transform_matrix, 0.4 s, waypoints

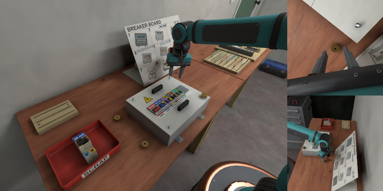R 603 -285 42, 0 0 -100, 87 50 0, 42. Base. Camera 488 373 460, 31 -69 -66, -90 -43 3
matrix: -0.495 0.869 -0.001 0.603 0.869 0.495 0.001 -0.285 0.001 0.000 -1.000 0.042; gripper: 0.042
base: 0.000 0.000 0.000

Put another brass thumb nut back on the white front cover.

matrix: -0.497 0.868 0.003 0.603 0.868 0.497 -0.001 -0.285 -0.002 0.002 -1.000 0.012
